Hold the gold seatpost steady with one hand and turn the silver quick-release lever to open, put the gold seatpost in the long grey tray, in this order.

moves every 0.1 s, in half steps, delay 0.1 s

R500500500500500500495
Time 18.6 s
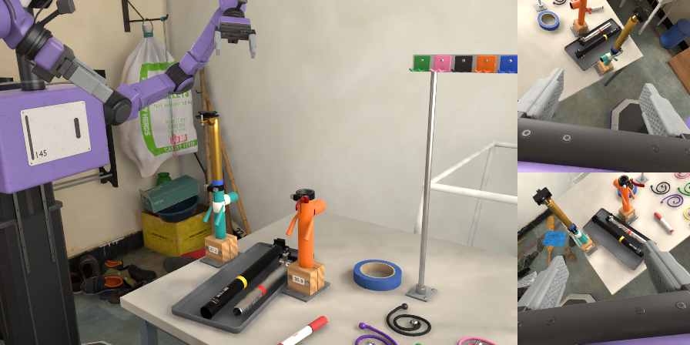C516 R426526484568565534536510407094e310519467 L484515620505568427402489483094e429537689

R503502505 L499504496500498502500
R506506511500498498495 L498512491499496504500
R513516525501498496500 L496526481498492508500
R523524539501496494495 L492544468499488514484
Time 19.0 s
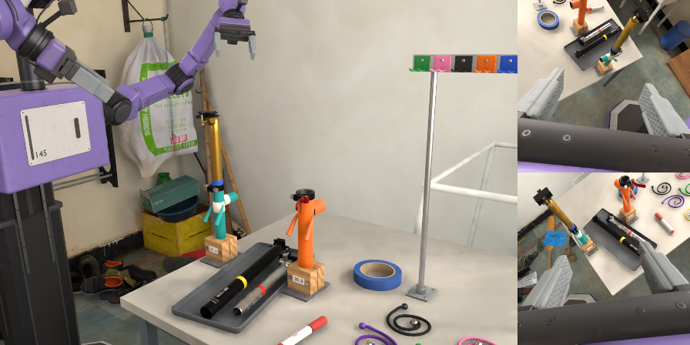C516 R427527486568565534537510408084e310519467 L483516619505568427403487482094e429538689

R535534558500496492500 L489564453498484520500
R544544574500494490496 L488582440497478526482
R548552585500494490500 L486594432496476530500
R551554590500494488500 L484598427496474530482
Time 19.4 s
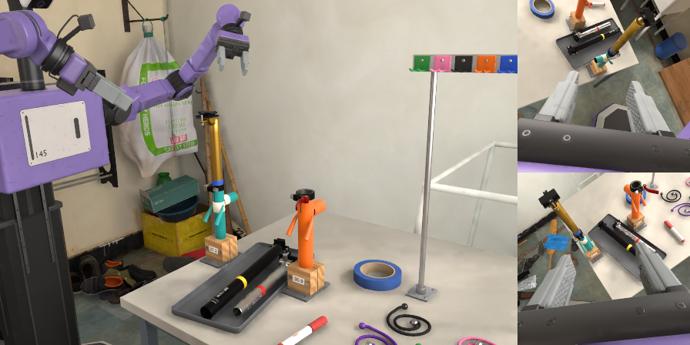C516 R434533497570561536540508409075e313519467 L482529610504567426408474471060e428543691

R551554590501492486500 L483600425495472532500
R551556590501492486500 L483600425495472532483
R551556590501492486500 L483602425495472532500
R552556593500492488500 L485602425495472532484
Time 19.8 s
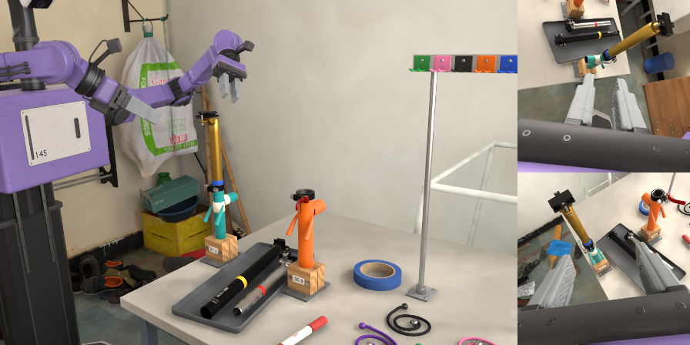C516 R442542512573556540544505411075e321519467 L479545598504567425419458458025e427549693

R553554591502492488500e567482522 L484600427495472532500
R551554590501494486500e570480529 L484598429496472530492
R545550581500494488500e567478532 L485590436496476528500
R537542569500494490500 L485576444495480524500
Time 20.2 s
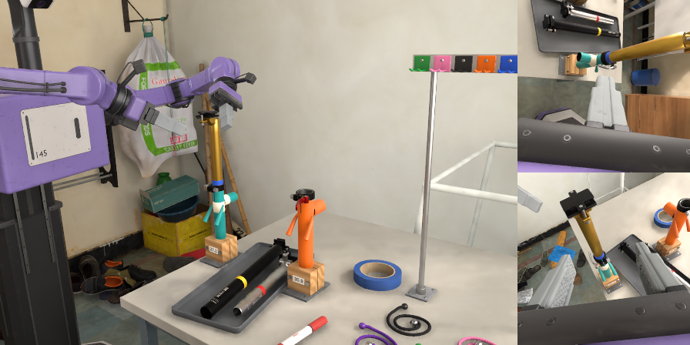C516 R452552528575550543549503413075e334516471 L476564584504566425438443447000e428550692

R528530551502496492500 L490556457496484518500
R520520533501498494500 L494538470498488512500
R510510519 L497522485
L497508493
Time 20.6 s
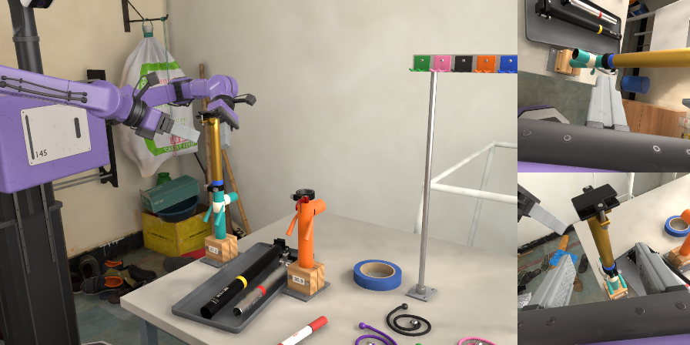C516 R458559540576546546552500414075e343513476 L474576575504564424453434442000e430548690

hold
hold
hold
R509506504 L502506492
R518512512 L503514484
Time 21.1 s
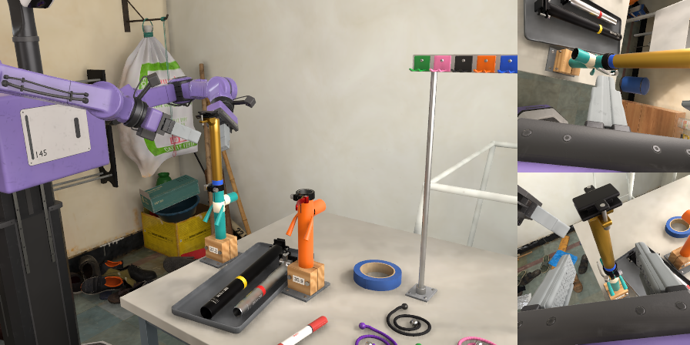C516 R458559540576546546552500414075e344512477 L474577575504564424453434442000e431548690

R534522521 L504528470
R549528531 L507540458
R556534534 L507546448
R556536534 L507548446e536482456
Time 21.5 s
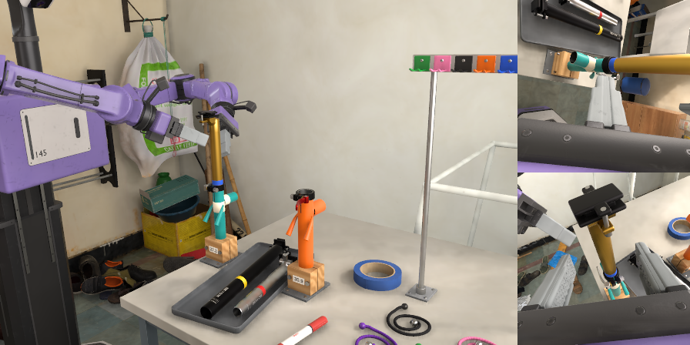C516 R462562543576546546552500414075e351512481 L475580571504564424453434442000e434544686

R543528527 L504546450
R531518519500500498460 L501542453
R514508509500500498460 L500534461
R505502503500500498460 L499528467
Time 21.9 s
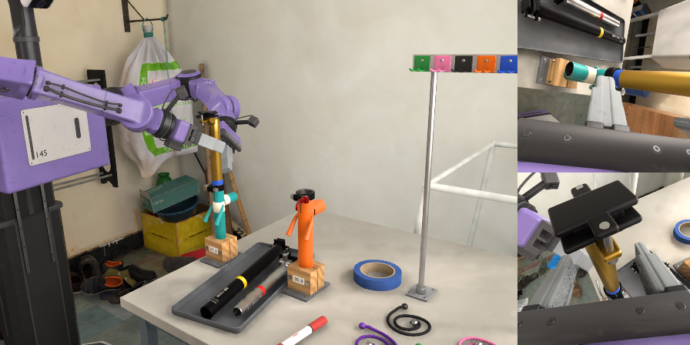C516 R472568549576546546552500414061e360514487 L476590561504565424453434442000e440541678

R500500500500500500464 L499524475500498500500
L498518481
L498512489
hold
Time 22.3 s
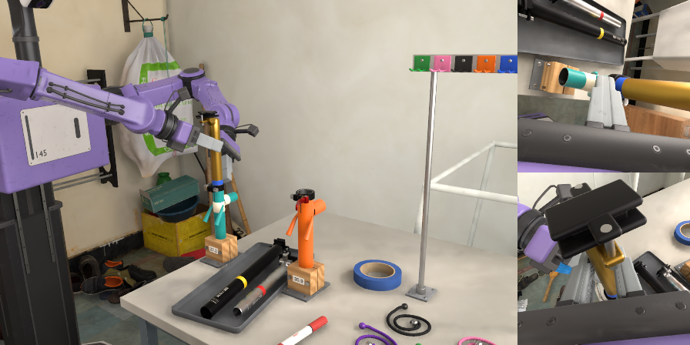C516 R473569550576545546552500415027e361515488 L476594556504565424453434441000e443540673

L500500498
hold
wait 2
L493500503
L485500505
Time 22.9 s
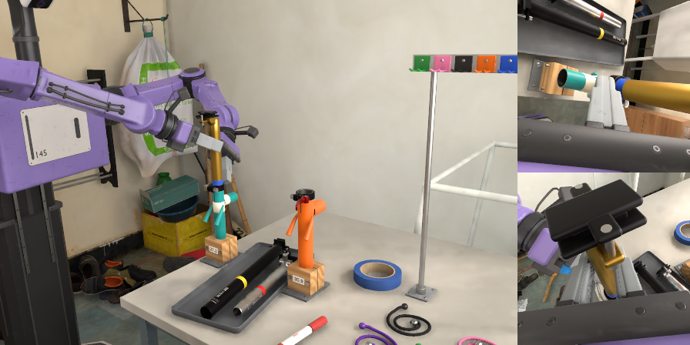C516 R473569550576546546552500415027e361515488 L476595555504564424453434441000e444540673

L476502505
L469502504
L454504505
L440504502
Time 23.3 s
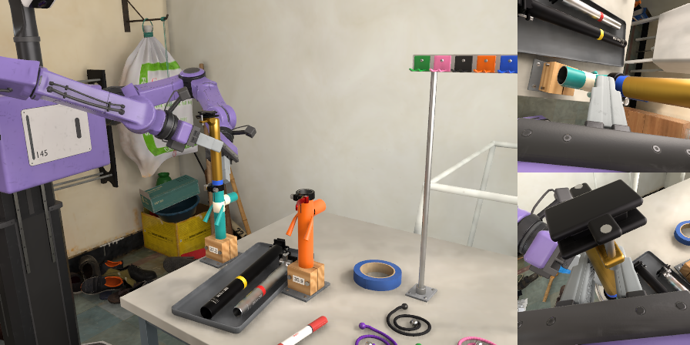C516 R473569550576546547552500415027e361514488 L475595555506564423453434441000e443540674

L436506495
L439510489
L457502491
L456502495
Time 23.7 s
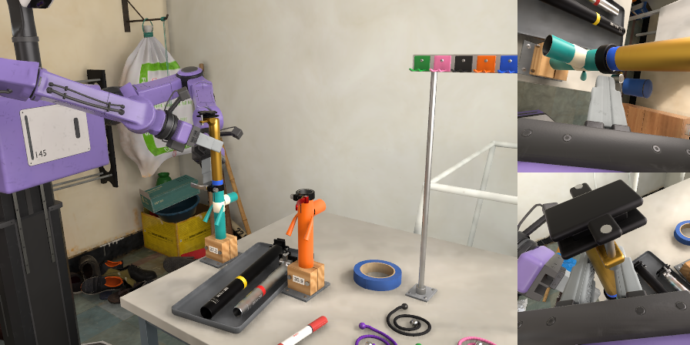C516 R473569550576546546552500415027e361515488 L465595555505564424453434441000e442539676

L451500488
L450500477
L460502467
L473500462
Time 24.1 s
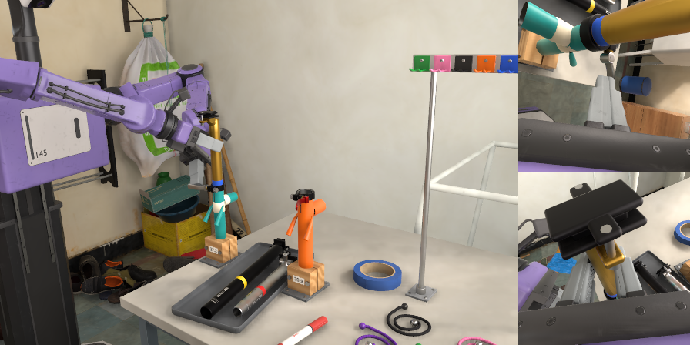C516 R473569550576546546552500415027e361515488 L456596552505564424453434441000e442537674

L485500462
L494500468
L499500475
L500500482
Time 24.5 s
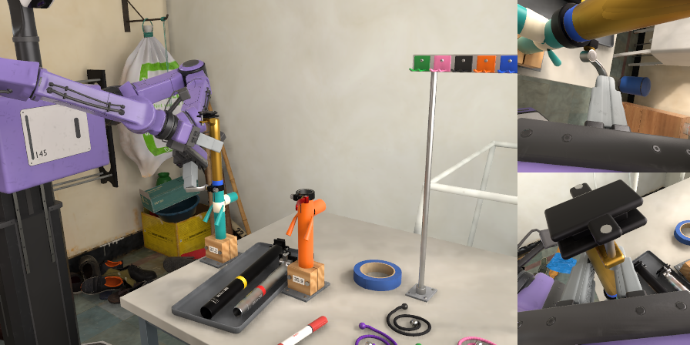C516 R473569550576546546552500415027e361515488 L454596546505564424453434441000e445533668

L499500485
hold
L498498500
L496496509
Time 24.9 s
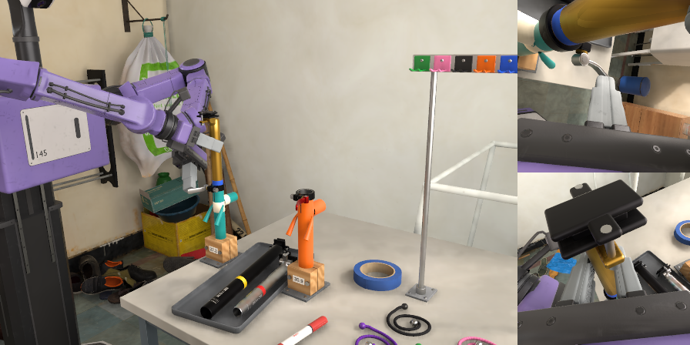C516 R473569550576546546552500415027e361515488 L453596544504565424453434441000e446532665

L494492519
L492490527
L494492521
hold
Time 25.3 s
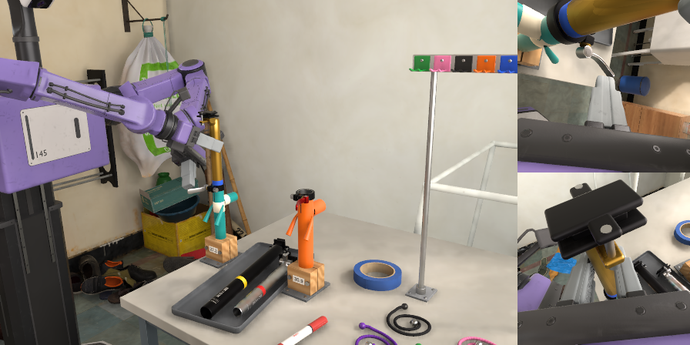C516 R473569550576546546552500415027e361515488 L452594547505564424453434441000e445533668

hold
hold
R500490500 L500492508
R500478498 L500484518
R500456500 L500468539
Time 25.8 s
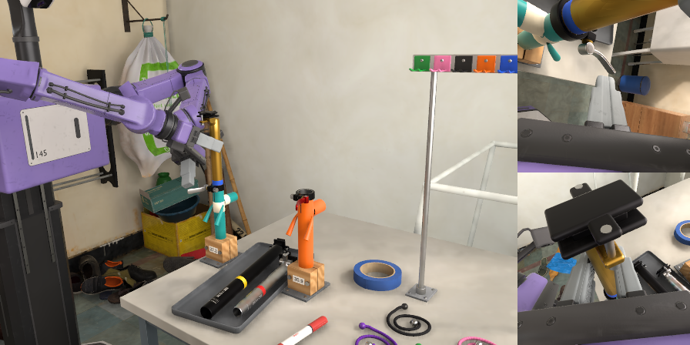C516 R473569550576546546552500415027e361515488 L452594548504565424453434441000e444534670

R500438500 L498456559500500500528
R500424500 L499444582
R500420500e484488497 L501440596500500500540
R500418500e485484501 L504440607500502500533
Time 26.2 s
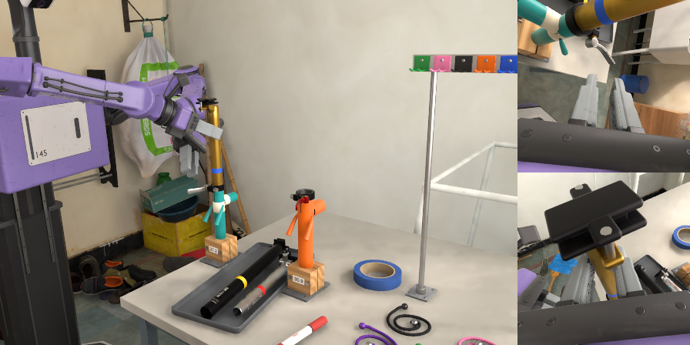C516 R473561550576546546552500415027e359515485 L452588556505564424453434441019e437540682

R500418500 L508446610500502500540
R500418500500500498500 L508452602502502502533
R500428500 L507462587
R500442500 L505472562
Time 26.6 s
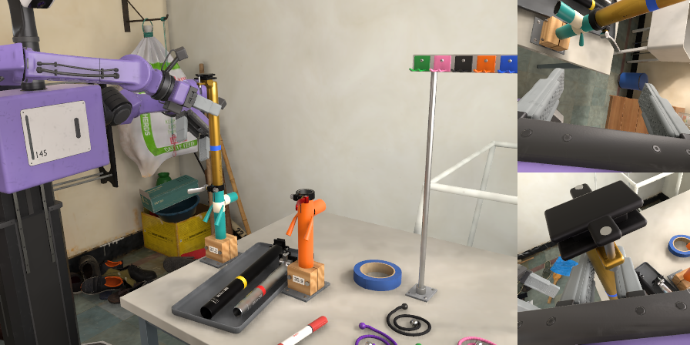C516 R473546550576546546552500414027e357513486 L453577575505564423453434442093e422561696

R500460498 L506482542
R500478500 L504490521
hold
hold
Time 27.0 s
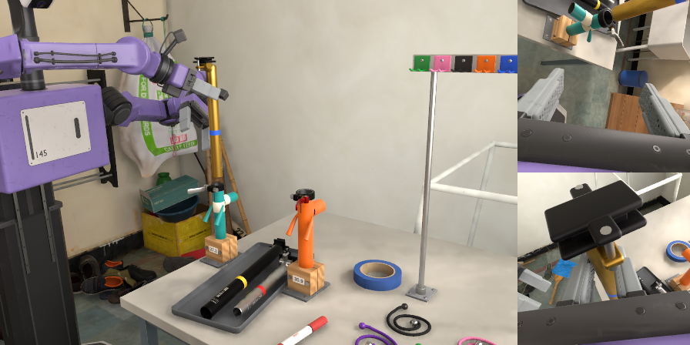C516 R473536550576546546552500414027e356511486 L454572587504564423453433442094e416568698

hold
L498500500
R498498500
R499498494504504503500
R503498486507510506500
R507498475514518513500
